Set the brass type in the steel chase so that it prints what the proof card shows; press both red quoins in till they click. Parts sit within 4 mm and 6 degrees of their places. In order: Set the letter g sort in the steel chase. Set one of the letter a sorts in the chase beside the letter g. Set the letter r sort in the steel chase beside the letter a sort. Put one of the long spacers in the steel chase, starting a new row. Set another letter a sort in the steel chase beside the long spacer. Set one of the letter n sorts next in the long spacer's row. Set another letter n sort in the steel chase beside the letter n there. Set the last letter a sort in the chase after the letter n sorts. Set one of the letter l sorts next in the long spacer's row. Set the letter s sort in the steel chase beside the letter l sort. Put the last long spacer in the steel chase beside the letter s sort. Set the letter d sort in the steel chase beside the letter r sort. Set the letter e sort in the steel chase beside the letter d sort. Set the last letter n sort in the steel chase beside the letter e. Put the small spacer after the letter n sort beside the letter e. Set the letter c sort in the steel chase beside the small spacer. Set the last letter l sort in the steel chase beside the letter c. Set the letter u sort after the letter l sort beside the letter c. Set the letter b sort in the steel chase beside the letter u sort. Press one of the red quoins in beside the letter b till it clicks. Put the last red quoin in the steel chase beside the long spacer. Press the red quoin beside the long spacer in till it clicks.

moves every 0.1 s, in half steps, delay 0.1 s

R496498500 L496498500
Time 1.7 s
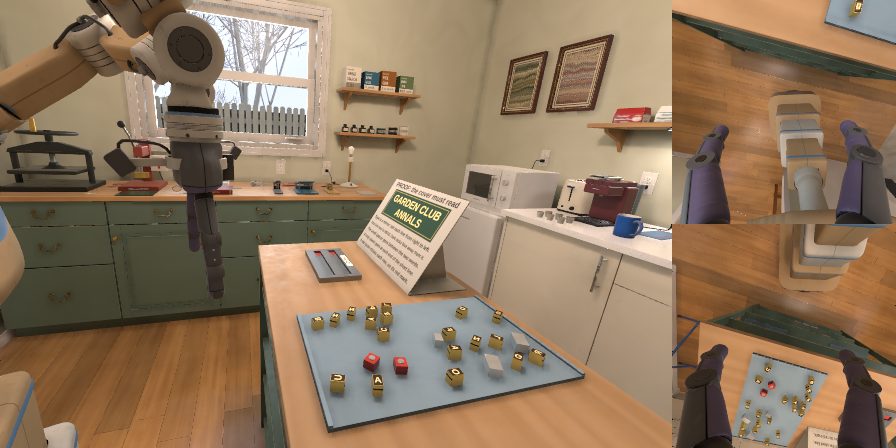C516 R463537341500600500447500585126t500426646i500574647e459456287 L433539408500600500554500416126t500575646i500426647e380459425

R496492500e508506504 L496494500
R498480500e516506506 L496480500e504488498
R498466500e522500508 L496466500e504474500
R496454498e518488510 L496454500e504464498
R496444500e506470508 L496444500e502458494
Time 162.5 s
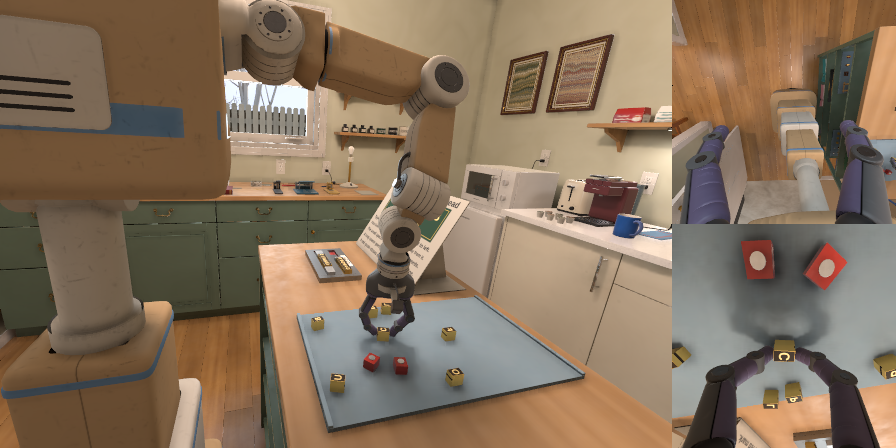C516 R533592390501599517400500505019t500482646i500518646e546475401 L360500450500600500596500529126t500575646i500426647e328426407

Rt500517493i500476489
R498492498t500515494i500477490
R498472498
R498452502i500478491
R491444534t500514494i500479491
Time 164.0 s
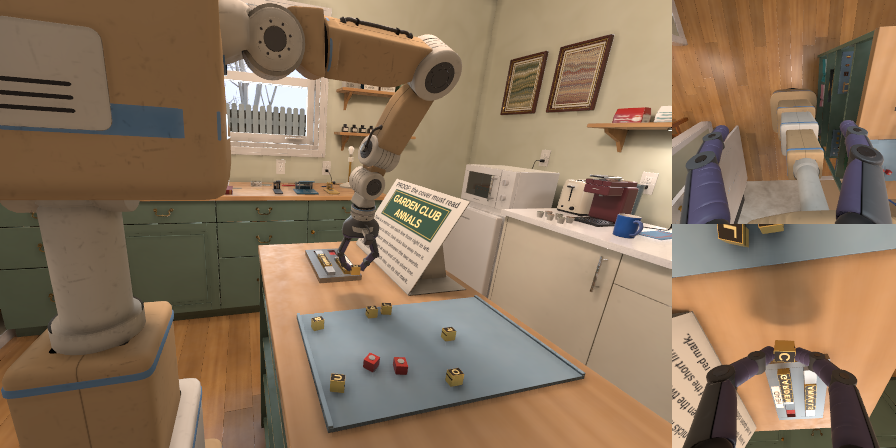C516 R519580450497598518401499484018t500483645i500518646e543470411 L360500450500600500596500529126t500575646i500426647e328426407

R471496619500486498500
R471496619500486498500
R469500617500488498500
R470512609500492498500
R474526593500496498500
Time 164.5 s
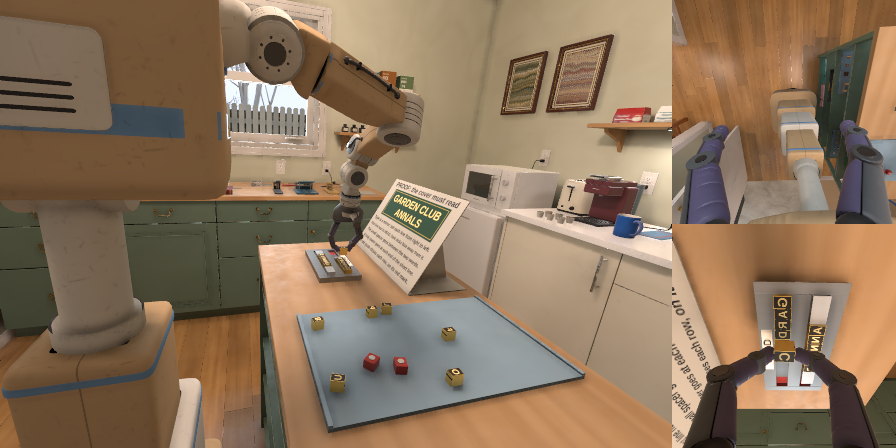C516 R511581484494598517404498473018t500483645i500518646e528492427 L360500450500600500596500529126t500575646i500426647e328426407

R485536552
R494538516502498496500
R502524498
hold
hold
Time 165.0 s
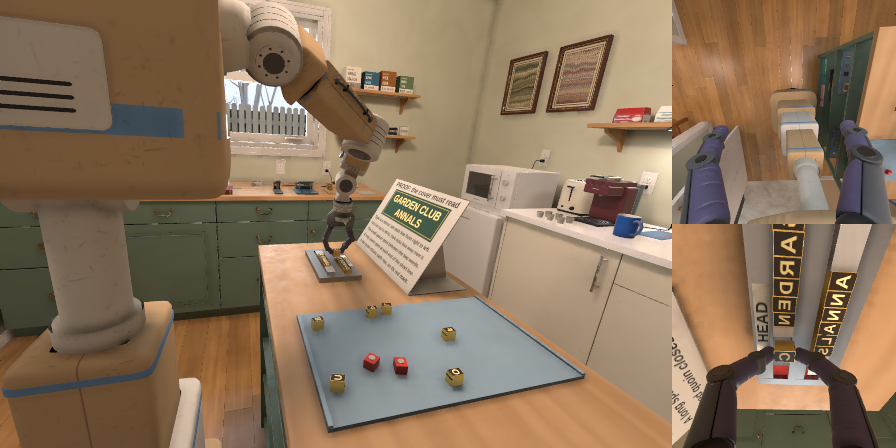C516 R508589494494599516404499471018t500483645i500518646e519496434 L360500450500600500596500529126t500575646i500426647e327426407

hold
R500500494
R500502494
R500502494
R500504492
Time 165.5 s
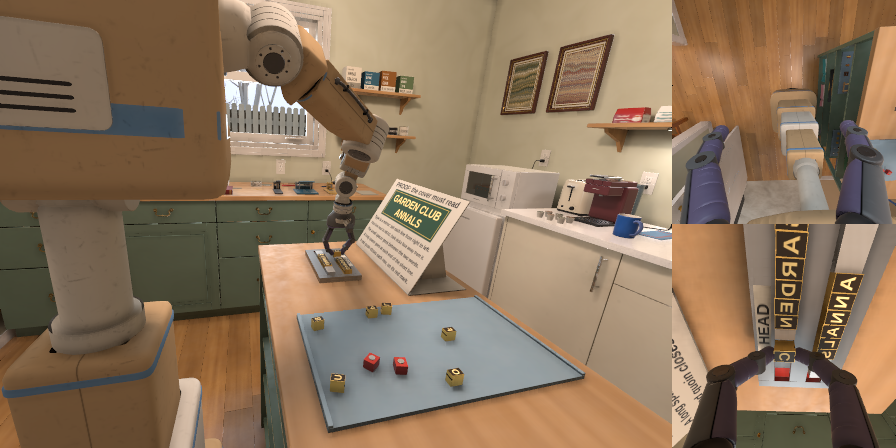C516 R508590494495598516404500471018t500483645i500518646e519497434 L360500450500600500596500529126t500575646i500426647e328426407

R500506492
R498506494
R498502494
R500498492
hold
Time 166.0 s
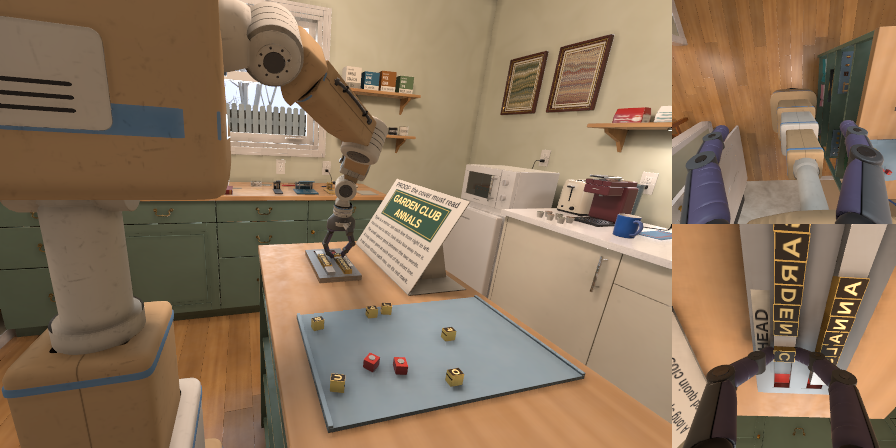C516 R509592493495598516404500471018t500483645i500518646e519498433 L360500450500600500596500529126t500575646i500426647e328426407

R500496494
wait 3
R498498496t500510497i500484494
Rt500504499i500494498
Rt500499500i500501500
R500494496t500497500i500503500
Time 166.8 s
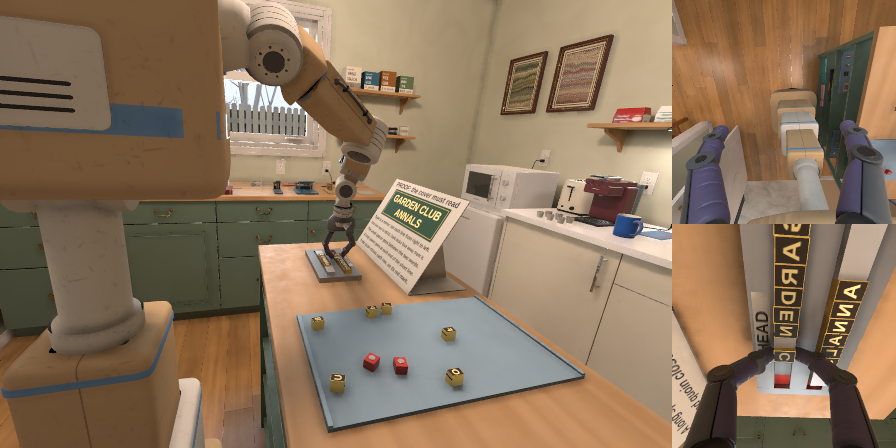C516 R509592493495598517404500471020t500482646i500519646e519498433 L360500450500600500596500529126t500575646i500426647e328426407

R500476494t500496500i500503500
R502456488
R513450458500504502500
R528456419500506502500t500499500i500501500
R540472395500510500500t500499500
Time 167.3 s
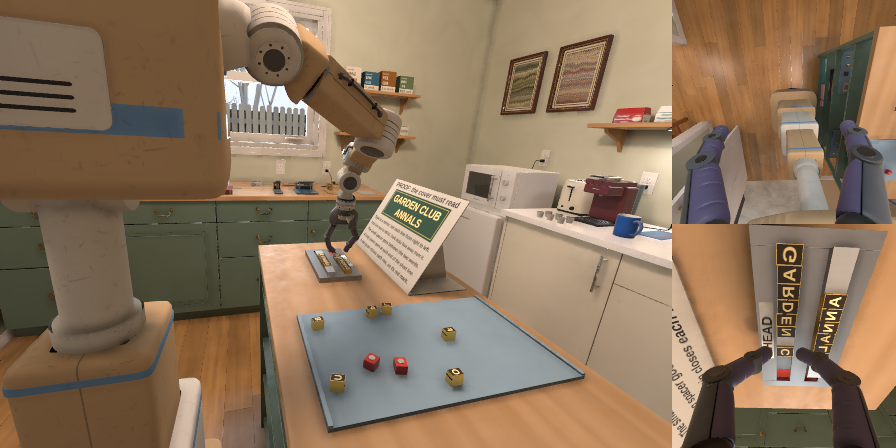C516 R512583484495598517404500474027t500478646i500522646e530492425 L360500450500600500596500529126t500575646i500426647e328426407

R544488385500514500500t500498500i500501500
R543494381498514502500
R541496383498514502500
R540498385500516502500
R541496381500516500500
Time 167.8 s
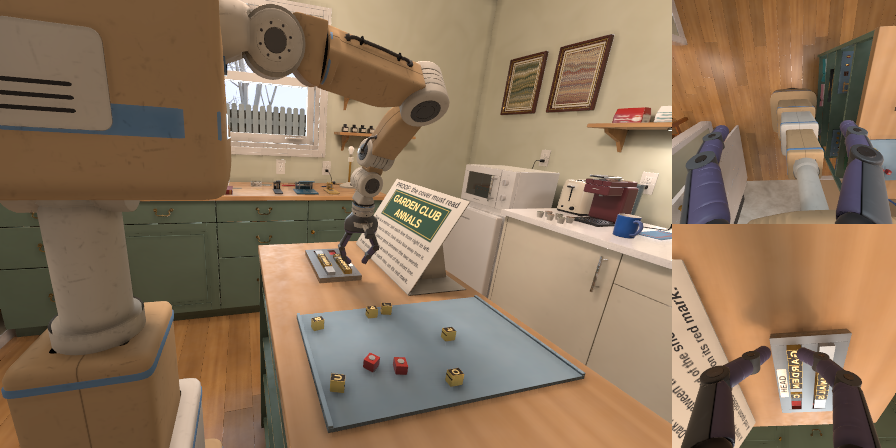C516 R524582453498599517401500487030t500476646i500523646e544470411 L360500450500600499596500529126t500575646i500426647e328426407

R543496379500516500500e506430490 Le506502502
R545496381500514502500
R542498391500512502500
R538500399500508500500
R528504423
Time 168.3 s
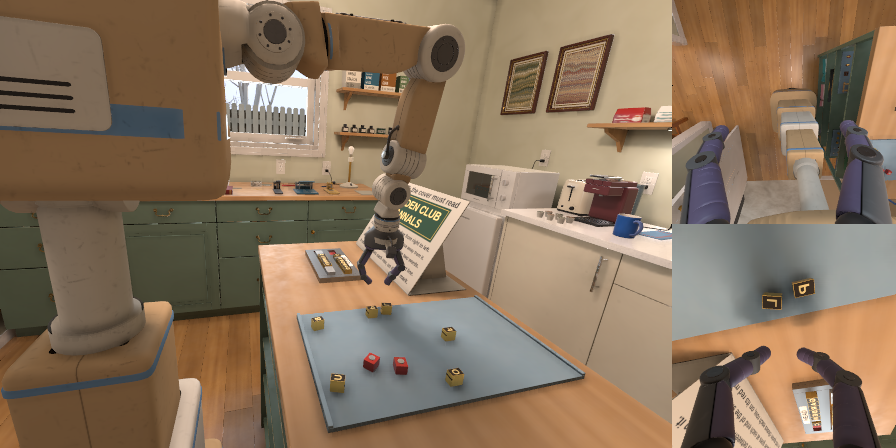C516 R536582423500599516400500499030t500476646i500523646e544457409 L360500450500600500596500529126t500575646i500426647e328426407

R517508452
R506506478
hold
hold
hold
R498512496500502500500
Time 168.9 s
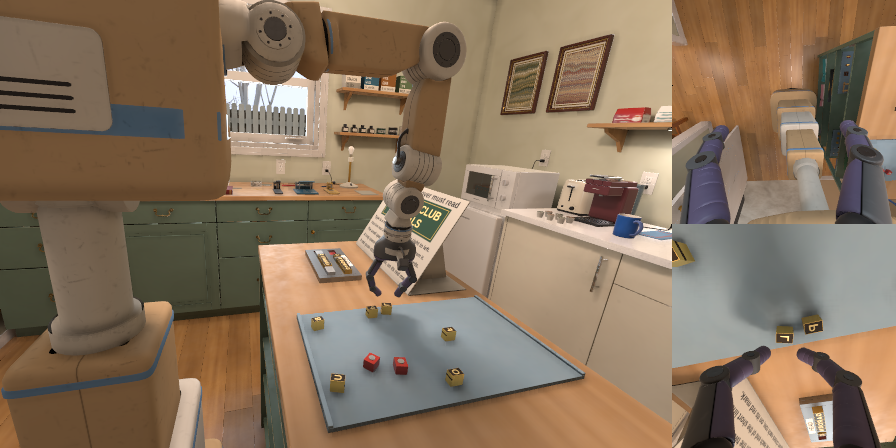C516 R539584417500599517400500499030t500476646i500523646e544459408 L360500450500600500596500529126t500575646i500426647e328426407

R498526496
R498528498
R498524500
R498516498
R498510496t500504500i500496500
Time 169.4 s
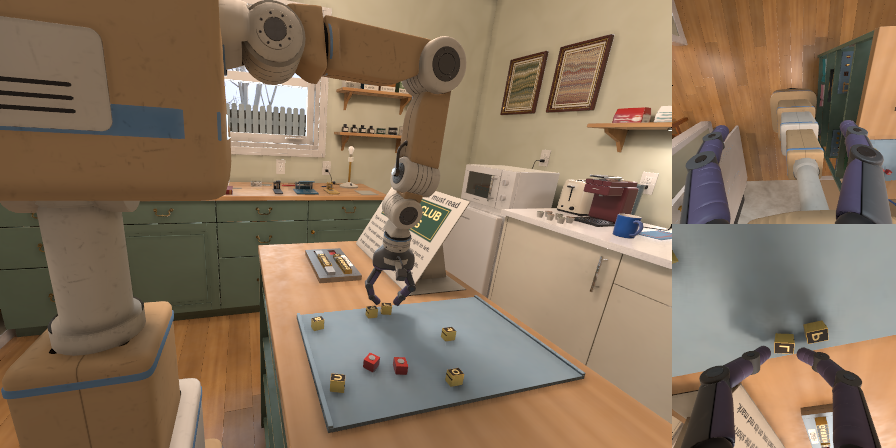C516 R538591417500599517400500500030t500476646i500523646e545466407 L360500450500600500596500529126t500575646i500426647e328426407

R500504498
R498502498i500496500
Rt500499500i500499500
Rt500508498i500488496
Rt500518493i500473488
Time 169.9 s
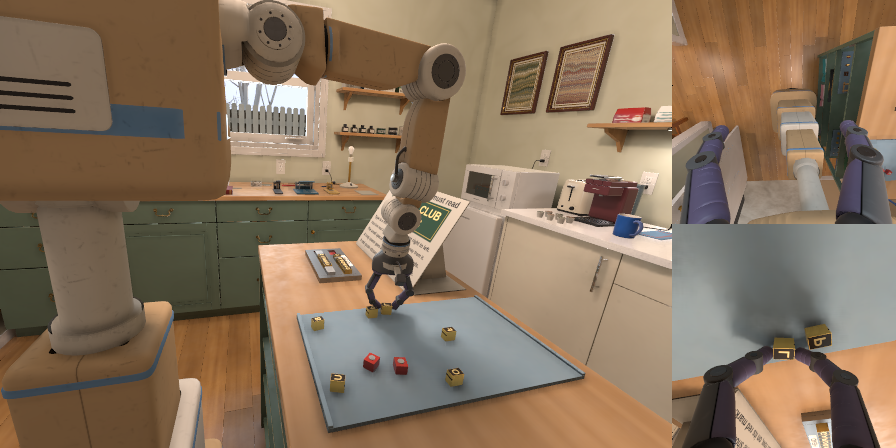C516 R538592417500599517400500500023t500479646i500519646e545467407 L360500450500600500596500529126t500575646i500426647e328426407

Rt500527487i500463479
Rt500524488i500466481
Rt500523489i500468483
R500492498t500520492i500471486
R500474498t500519492i500472487
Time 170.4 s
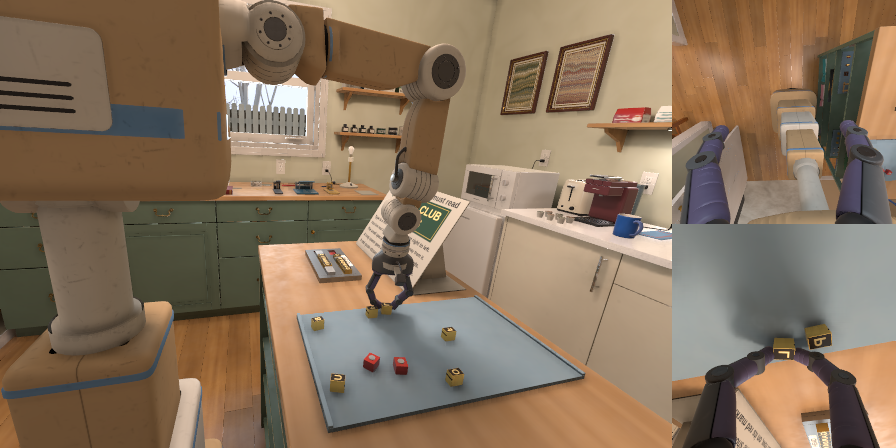C516 R538592417500599517400500500017t500482645i500516645e545467407 L360500450500600500596500529126t500575646i500426647e328426407

R496454502t500518492i500473487
R487444530500498500500t500518493i500474488
R473444563500496500500t500517493i500475488
R462464589500492500500i500476489
R458484607500488500500t500516494
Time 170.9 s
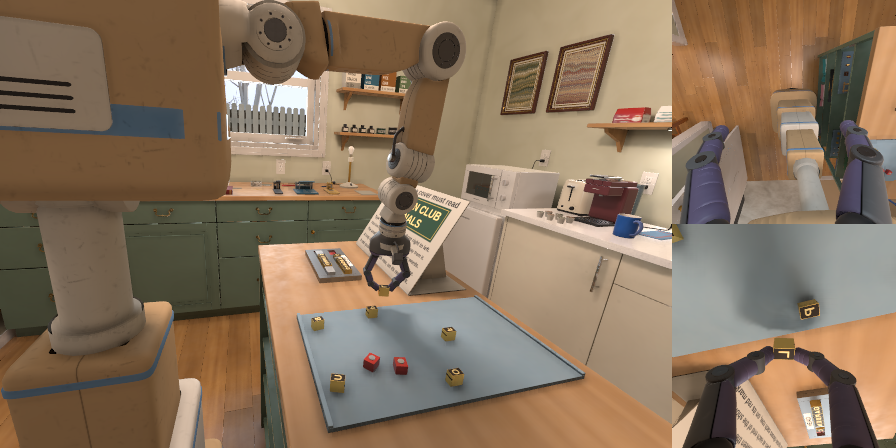C516 R534581427500599517400500498018t500482645i500517646e544456409 L360500450500600500596500529126t500575646i500426647e328426407

R456494611500488500500i500477490
R456494613500486500500t500515494
R456494613500486500500i500478491
R454496613500486498500i500479491
R454496611500486498500t500514494i500480491
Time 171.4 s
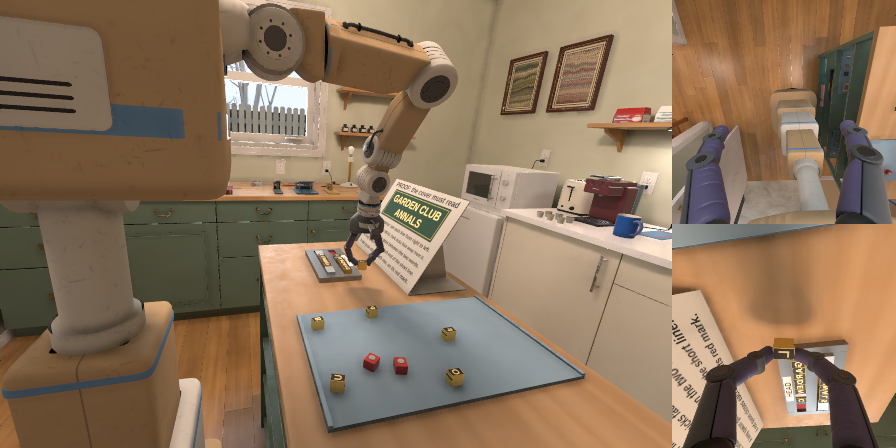C516 R523580459497599517401500485018t500482645i500517646e542475412 L360500450500600500596500529126t500575646i500426647e328426407

R454496611500486498500i500480492
R454498609500486498500t500513495
R454502607500488498500
R456514601500492498500
R464526583500494498500i500481492
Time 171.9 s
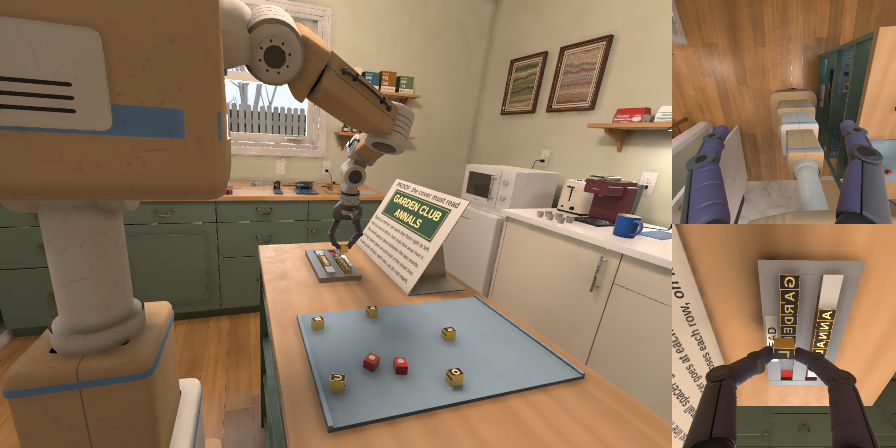C516 R510581490495599516404499474018t500482645i500517646e523494432 L360500450500600500596500529126t500575646i500426647e328426407

R479534548
R494536514
R502522496
hold
R502498496
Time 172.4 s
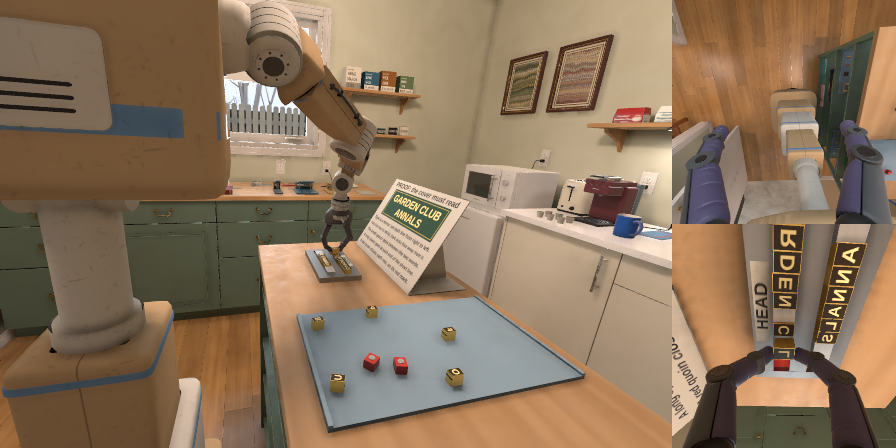C516 R507589499495599515404499472018t500482645i500517646e513497439 L360500450500600500596500529126t500575646i500426647e328426407

hold
hold
hold
hold
R498494492
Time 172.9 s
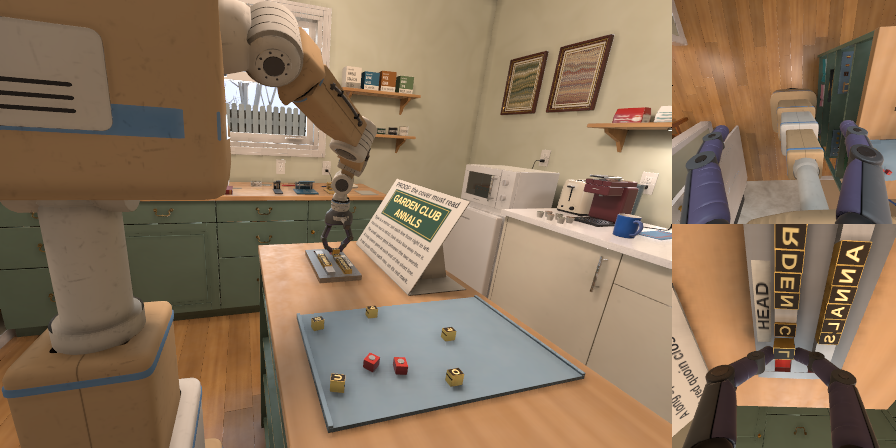C516 R507589499495599515404500472018t500482645i500517646e513497439 L360500450500600500596500529126t500575646i500426647e328426407

hold
R498494494
hold
hold
R500496494
R500500494498500500500
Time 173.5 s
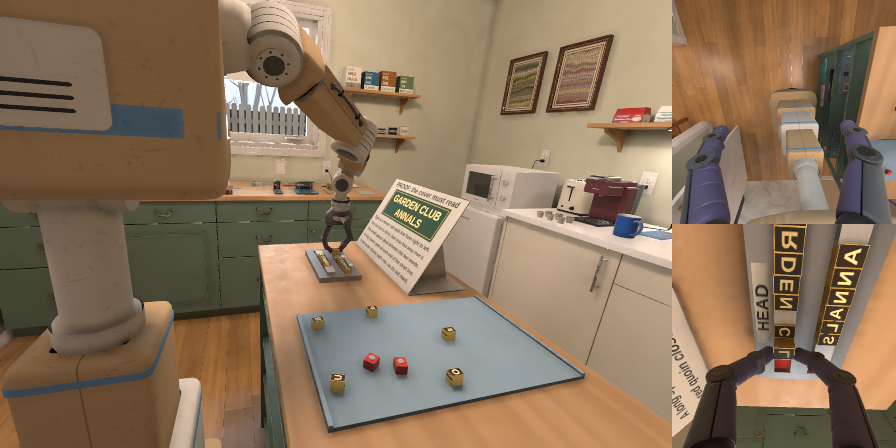C516 R507589498496599515404500472018t500482645i500517646e513497438 L360500450500600500596500529126t500575646i500426647e328426407

R498502494
R496502492
R500504492
R500506492
R498502492
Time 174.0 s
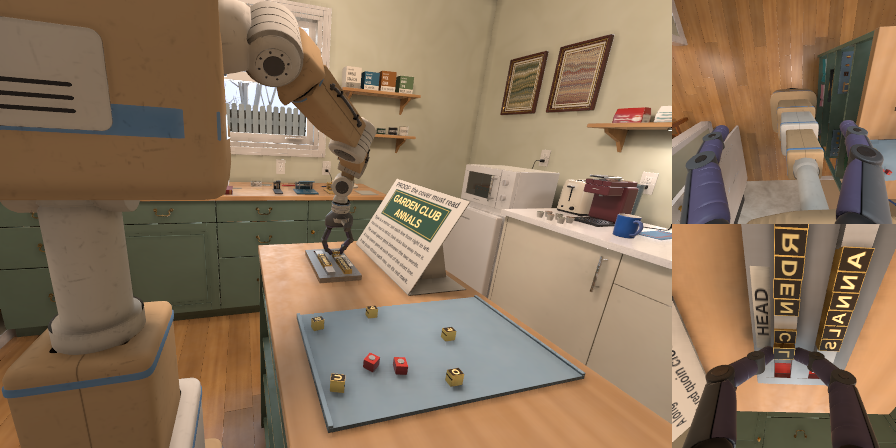C516 R507592498495599514404500472018t500482645i500517646e512498439 L360500450500600500596500529126t500575646i500426647e328426407

R500498492
R500496492
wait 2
R498496494t500510497i500486495
Rt500503499i500495499
Rt500499500i500501500
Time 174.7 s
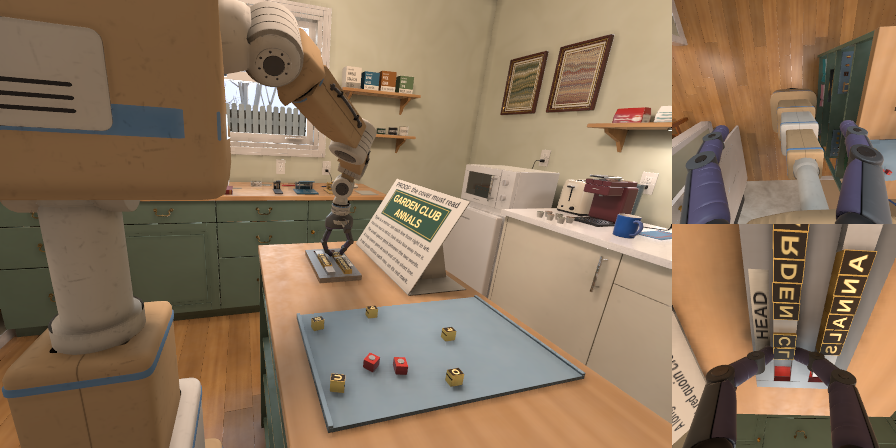C516 R507592497495599514404500472019t500482646i500517646e512498438 L360500450500600500596500529126t500575646i500426647e328426407

R500492494t500497500i500503500
R498472494t500495500i500505500
R498452486
R497450448498502500500i500503500
R500458406496504500500i500502500
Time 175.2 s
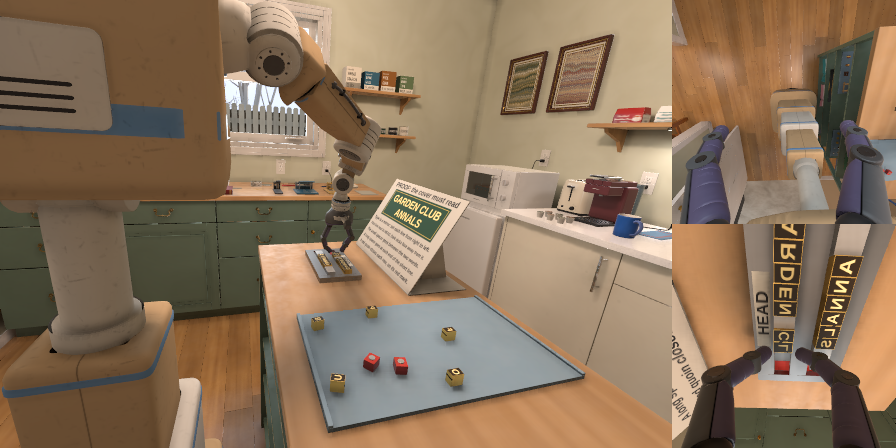C516 R507586495496599515404500472029t500476646i500522646e520496433 L360500450500600500596500529126t500575646i500426647e328426407

R501474380494506500500t500499500i500502500
R499490370492510500500
R497496370490510498500
R499498370488510498500
R499498372488510500500
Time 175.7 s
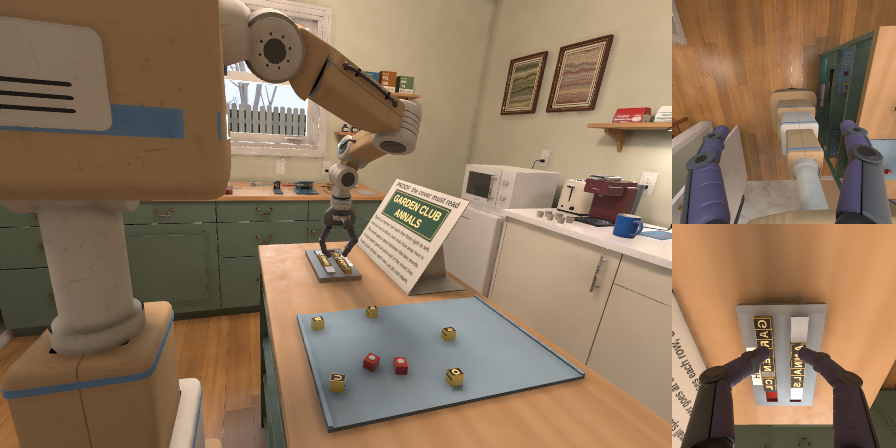C516 R508582463499600509402501479032t500475646i500524647e537487416 L360500450500600500596500529126t500575646i500426647e328426407

R499498370488510500500
R499498368490512500500
R499498368490512500500
R499496370488510500500
R499498372488510502500
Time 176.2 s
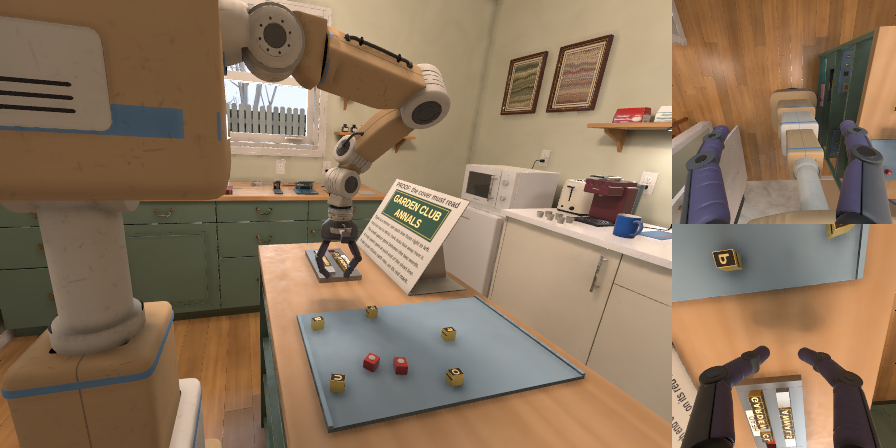C516 R508582427501600500401501489032t500475646i500524647e544472410 L360500450500600500596500529126t500575646i500426647e328426407

R501498372490510502500
R501496370490510500500
R501496372490510500500
R499498372492510500500
R499498372492510500500
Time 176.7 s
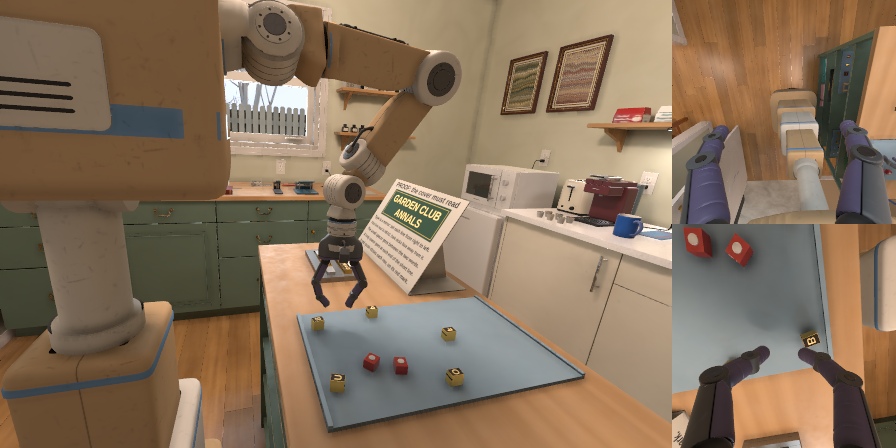C516 R508582392500599490400500499032t500475646i500524647e545468407 L360500450500600500596500529126t500575646i500426647e328426407

R499498372492510500500
R499500376494508502500
R500502390496506502500
R500504416498504500500
R499508446
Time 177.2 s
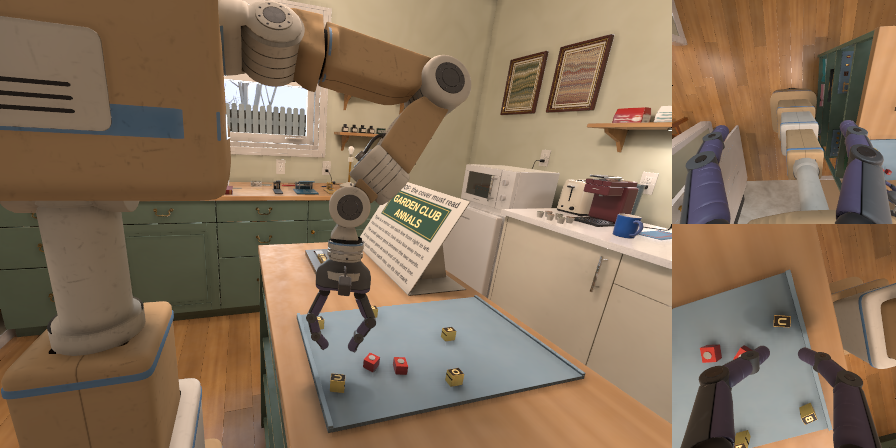C516 R509583359498598483400500506032t500475646i500524647e546477396 L360500450500600500596500529126t500575646i500426647e328426407

R497506474
hold
R498498498
hold
hold
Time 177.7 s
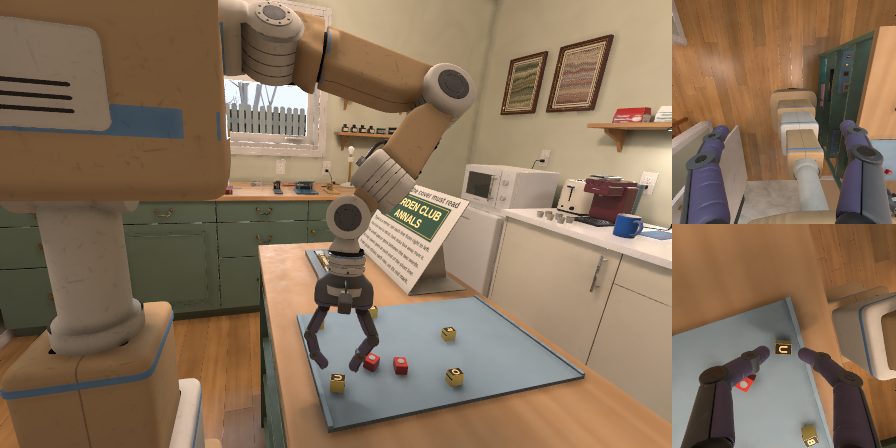C516 R509584355499599483400500507032t500475646i500524647e546479393 L360500450500600500596500529126t500575646i500426647e328426407

R500502502
R500508506
R500518504
R500526498
R498526496
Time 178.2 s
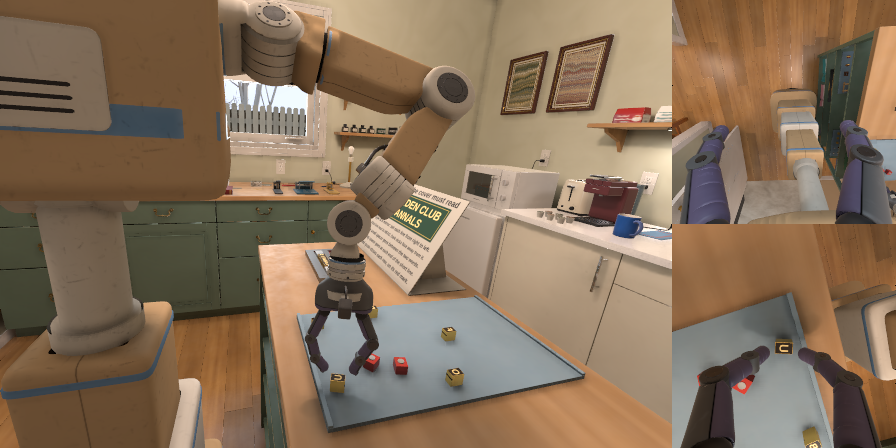C516 R509588356498599483400500507032t500475646i500524647e546481393 L360500450500600500596500529126t500575646i500426647e328426407

R500522498t500505500i500495500
R500516498
R498510498i500495500
Rt500501500i500499500
Rt500507497i500489496
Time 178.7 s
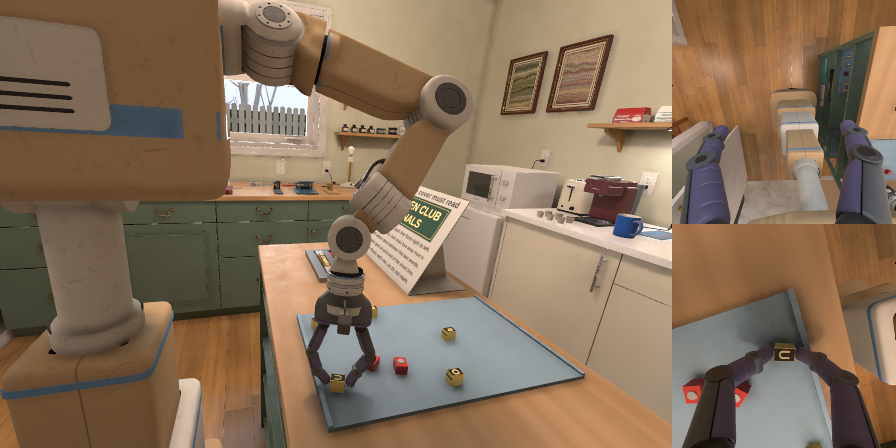C516 R509593356499599483400500507023t500480646i500520647e545484391 L360500450500600500596500529126t500575646i500426647e328426407

Rt500517494i500476490
Rt500524489i500466482
Ri500468483
Rt500521490i500469484
R498498498t500520491i500471485
Rt500519492i500472487
R498486498t500518492i500473487
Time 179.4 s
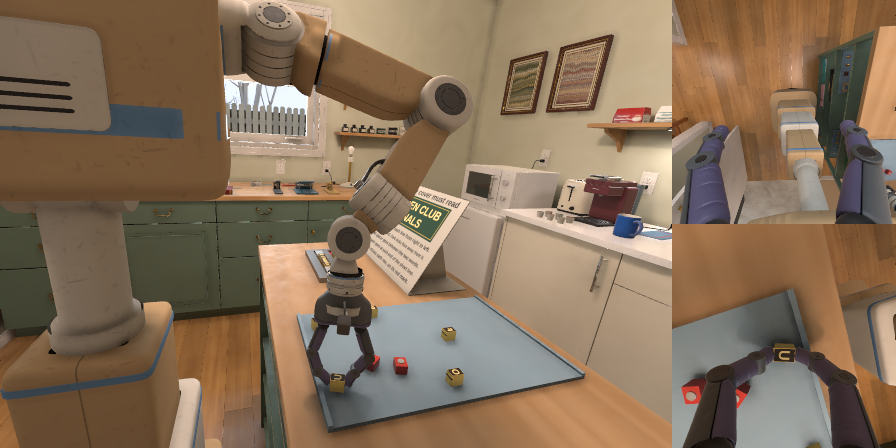C516 R509592356499599483400500507018t500483645i500517646e545484391 L360500450500600500596500529126t500575646i500426647e328426407

R500464498
R500448514500504500500t500517493i500473488
R499442544500512500500
R498452574500528500500i500474488
R496474596500546500500
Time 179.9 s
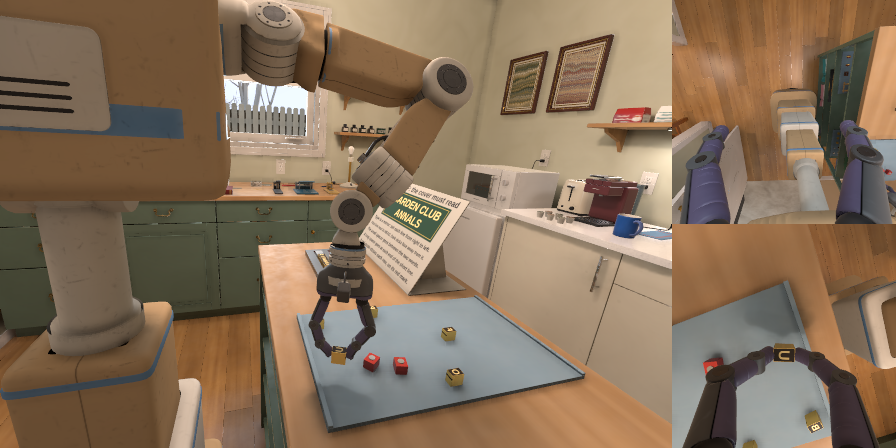C516 R509581366497599483402500518018t500483645i500517646e546472402 L360500450500600500596500529126t500575646i500426647e328426407

R496490608500560500500t500517493i500475489
R498496610500568500500t500516493i500476489
R500498612500572500500
R500498612500574500500t500516494i500477490
R498496610500574500500
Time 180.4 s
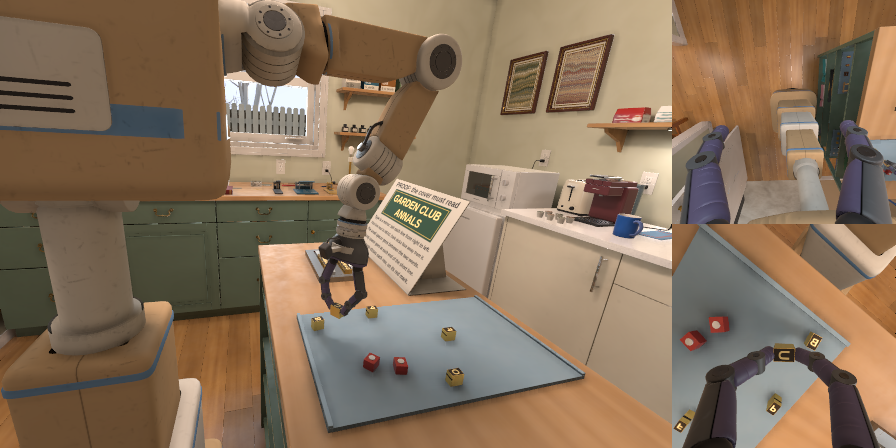C516 R508580397488599488431500573018t500483645i500517646e544461411 L360500450500600500596500529126t500575646i500426647e328426407

R496496610500572500500
R496496614500574502500t500515494
R496498610502574502500
R496498612502574500500t500514494i500479491
R496496612500574500500
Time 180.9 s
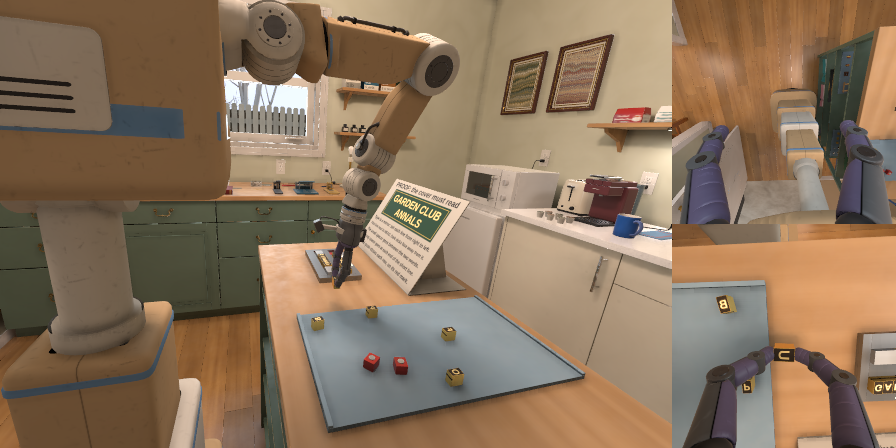C516 R508580428482598499493500600018t500482645i500517646e544463411 L360500450500600500596500529126t500575646i500426647e328426407

R496496614500574500500i500480492
R496496610502572500500
R496496610502572498500
R496496610500572498500
R494496610502572498500
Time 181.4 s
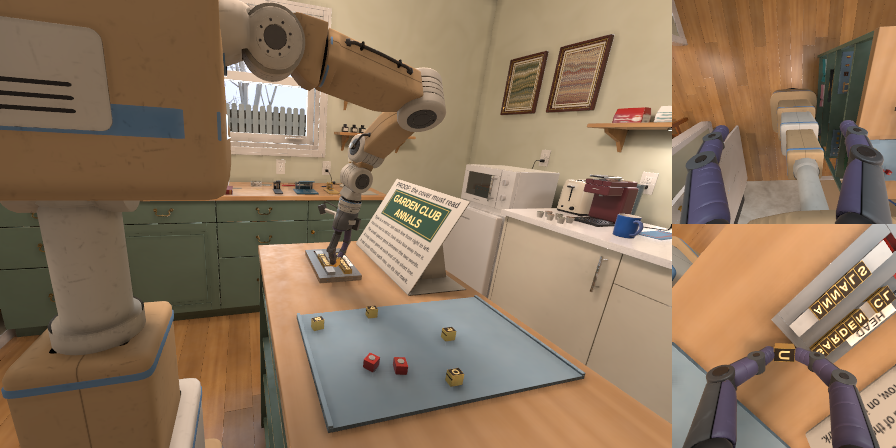C516 R507580461485598510559500581018t500483645i500517646e540483413 L360500450500600500596500529126t500575646i500426647e328426407

R494498612502574498500t500513495i500480492
R494498610502568498500
R494498610502560498500
R494506606502546498500i500481492
R496520598502528498500
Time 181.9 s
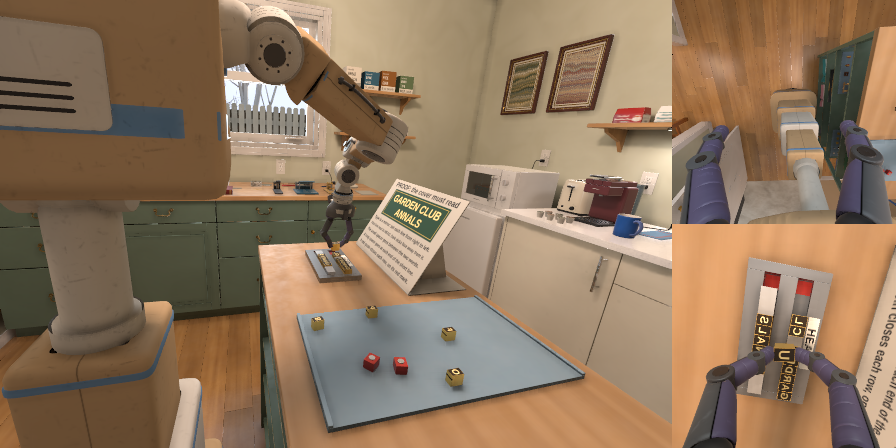C516 R506581492493598517594501534018t500483645i500517646e522498430 L360500450500600500596500529126t500575646i500426647e328426407

R499532568502512496500t500512495
R501536528
R502528504
hold
hold
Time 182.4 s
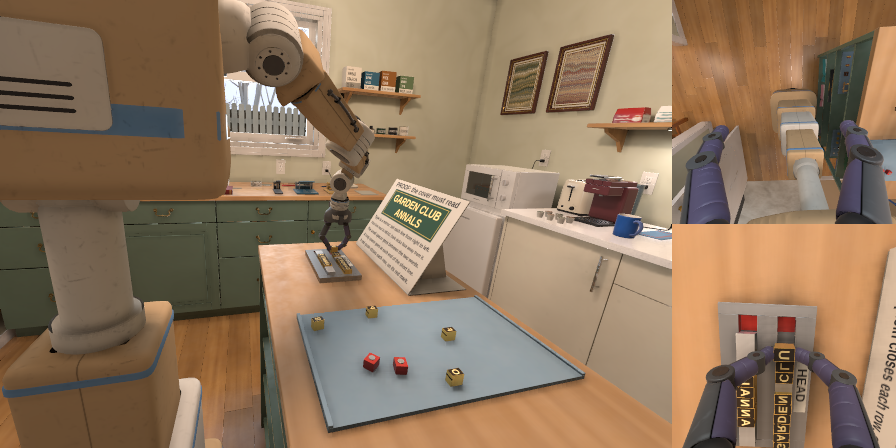C516 R506589501494598517596500528018t500482645i500517646e511499439 L360500450500600500596500529126t500575646i500426647e328426407

R502496496
hold
R498498494
R498500494
R500502494
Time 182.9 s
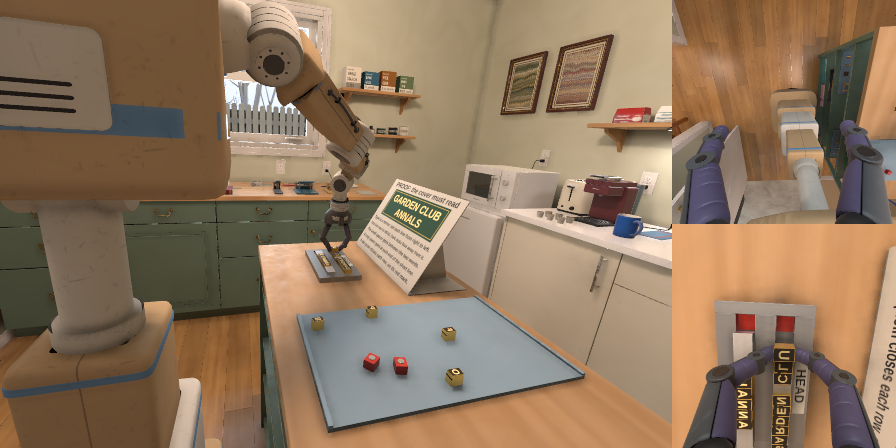C516 R506590501495598517596500529018t500482645i500517646e511500438 L360500450500600500596500529126t500575646i500426647e328426407

R500504494
R500504492
R500504492
R500504492t500514495i500480492
R500502492
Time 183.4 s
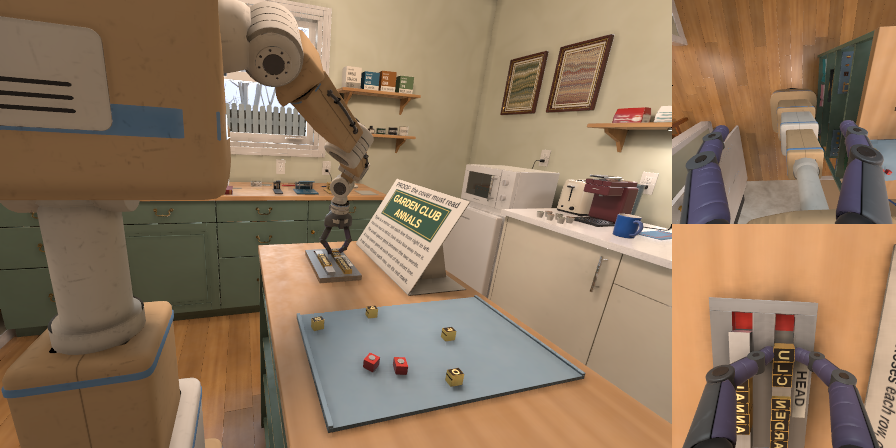C516 R507592500495598517596500529018t500482645i500517646e510501438 L360500450500600500596500529126t500575646i500426647e328426407

R500498492
Rt500513495i500481493
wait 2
Rt500506498i500491497
R498500494t500501500i500499500
Rt500498500i500502500
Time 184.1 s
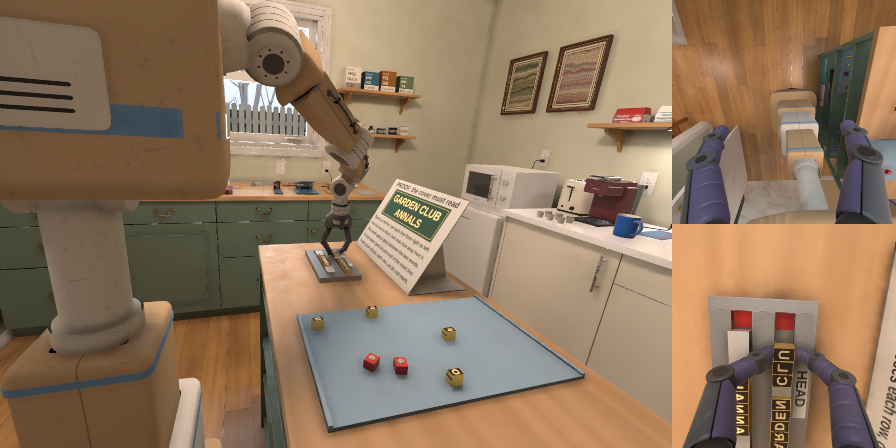C516 R507592500495598518596500529019t500482646i500518646e510501438 L360500450500600500596500529126t500575646i500426647e328426407

R498494492t500496500i500504500
R498478492498500500500t500494500i500506500
R498458492500498500500t500495500i500506500
R497450476502488500500i500504500
R495458454500474500500e547484471
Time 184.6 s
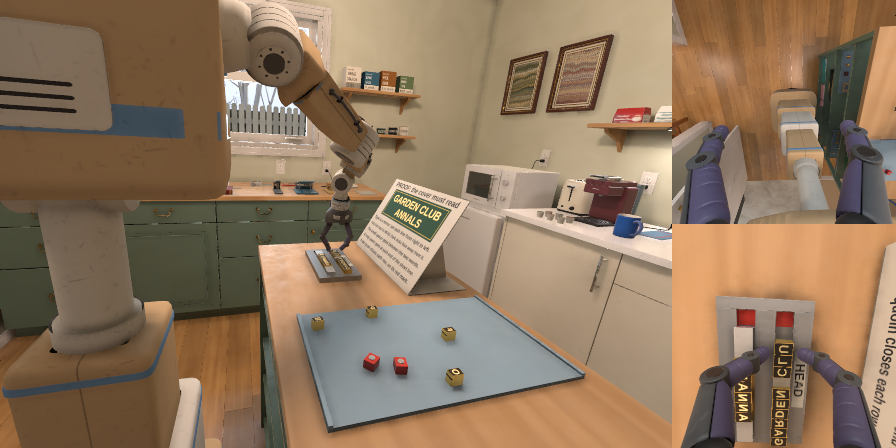C516 R507586498495598518595499532033t500475646i500524646e516499434 L360500450500600500596500529126t500575646i500426647e328426407

R495470438500454502500e551480465
R494484428500438502500
R492492424502430502500
R492494422502426504500
R494496424500426504500
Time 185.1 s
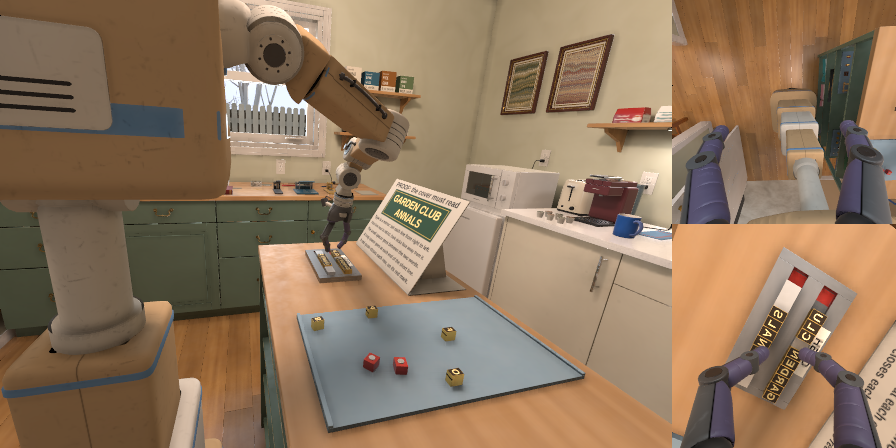C516 R505582480485598514563499578033t500475646i500525646e531493423 L360500450500600500596500529126t500575646i500426647e328426407

R494498424498424504500
R492498426500424504500
R492496424500424504500
R492496424498426504500
R494496426498426504500
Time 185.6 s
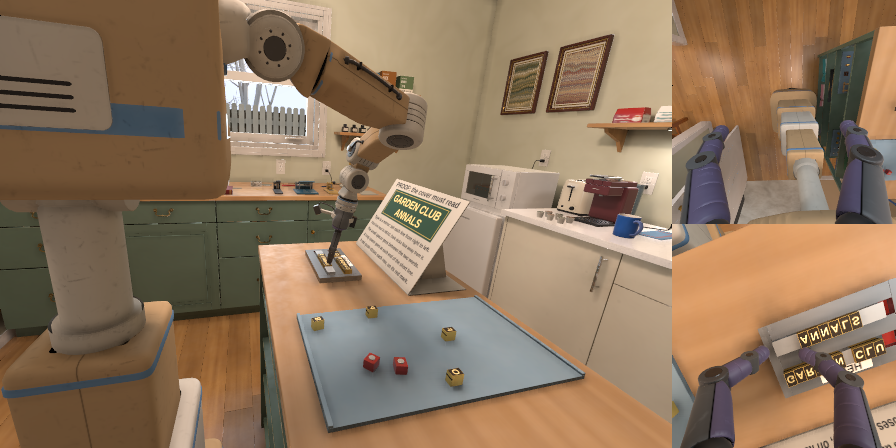C516 R503582460478597500497499600033t500475646i500525646e537486417 L360500450500600500596500529126t500575646i500426647e328426407

R494498426498428504500
R492498424498426504500
R492498424498426502500
R490496426498426502500
R490496428498428502500
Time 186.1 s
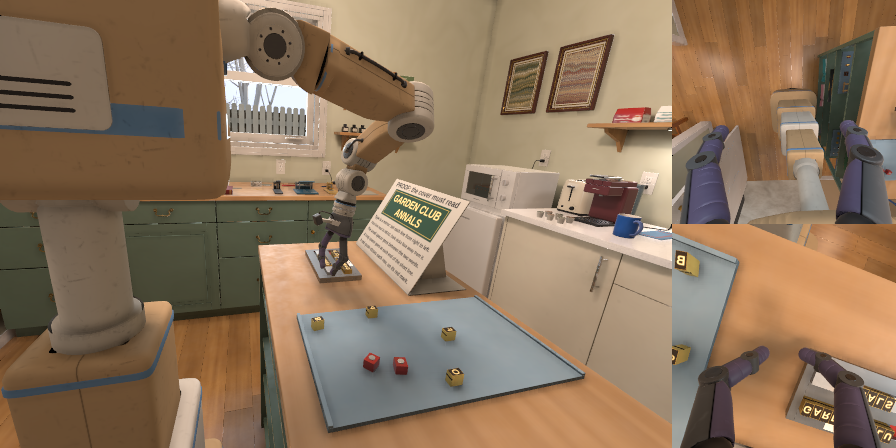C516 R501582438482597482428500569033t500475646i500525646e539483415 L360500450500600500596500529126t500575646i500426647e328426407

R492498426498428502500
R490498426496426502500
R490496424496426500500
R490496426498428500500
R490498426496428500500
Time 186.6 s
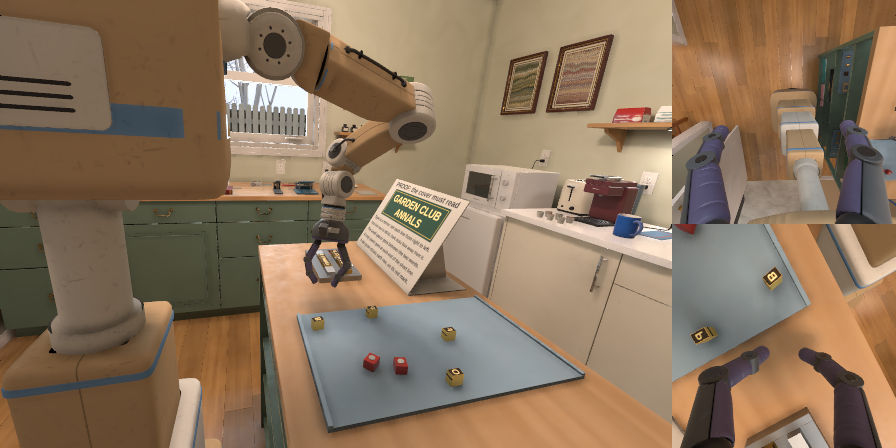C516 R500582418498596473400500507033t500475646i500525646e539484414 L360500450500600500596500529126t500575646i500426647e328426407

R490498426496428498500
R490498426498430498500e484528512
R491500436498448498500e486520516
R493502444498464500500e486518510
R495506452498480500500e492512504
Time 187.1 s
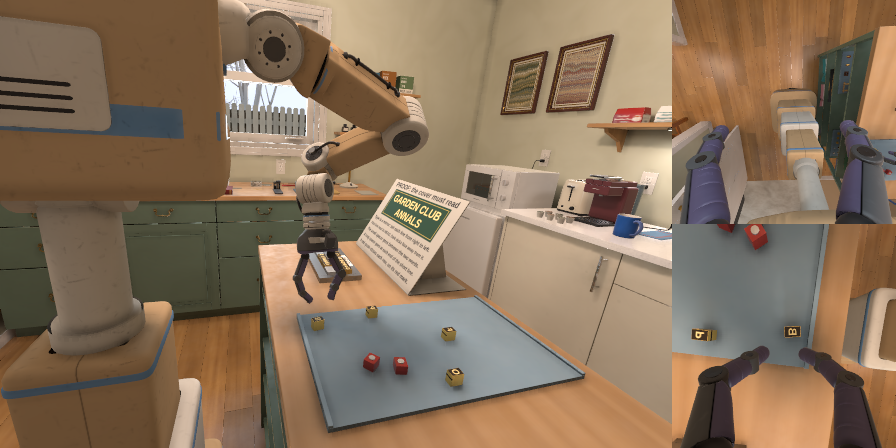C516 R498582402512596474409500458034t500475646i500525646e536491416 L360500450500600500596500529126t500575646i500426647e328426407

R495508464e494508502
R498504478
hold
hold
hold
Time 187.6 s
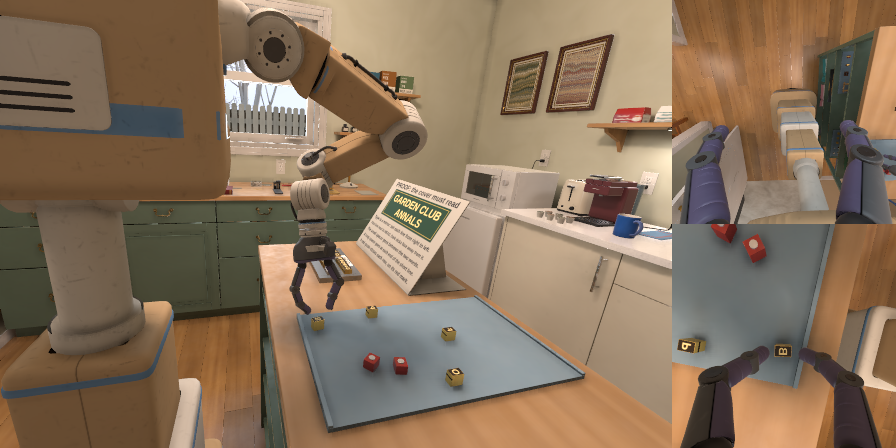C516 R498584397513596473410500456034t500475646i500525646e535492416 L360500450500600500596500529126t500575646i500426647e328426407

hold
hold
R498498500
hold
R498498500
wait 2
R498512498
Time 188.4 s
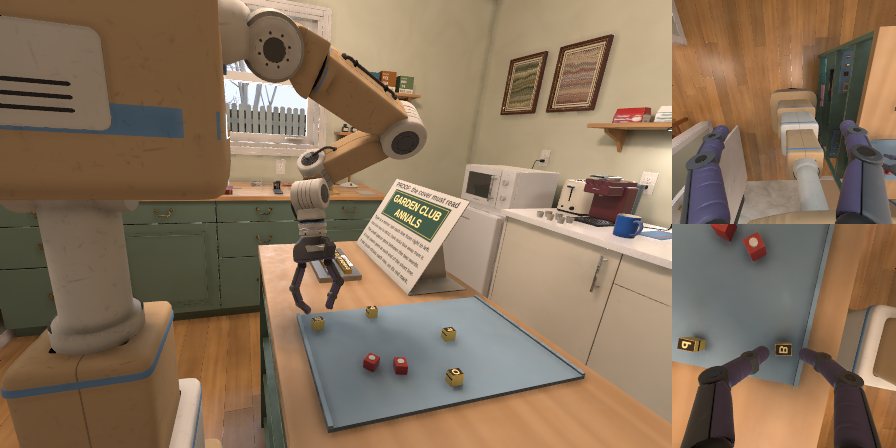C516 R498584397513596473410500456034t500475646i500525646e535492416 L360500450500600500596500529126t500575646i500426647e328426407

R498526498500498500500
R500530498
R500526498t500504500i500496500
R498518498
R498512498t500504500i500496500
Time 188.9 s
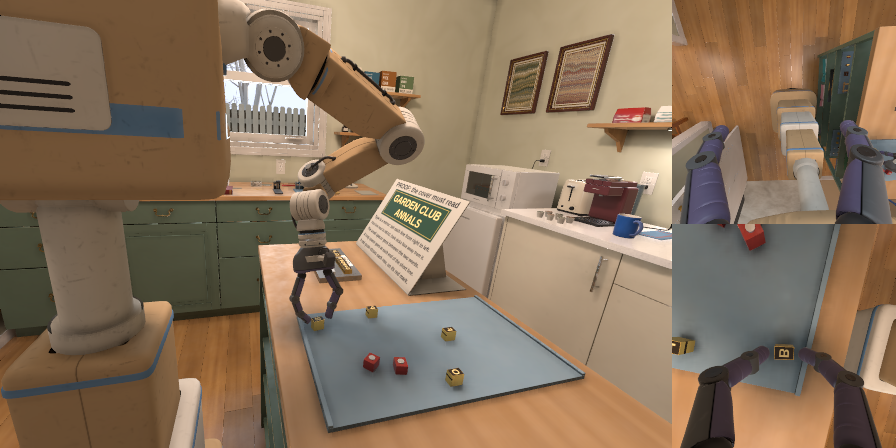C516 R498591397513595473410499456030t500477646i500523646e534496415 L360500450500600500596500529126t500575646i500426647e328426407

Rt500504500i500496500
Rt500504500i500496500
Rt500502499i500496499
Rt500511496i500483494
Rt500520491i500471486
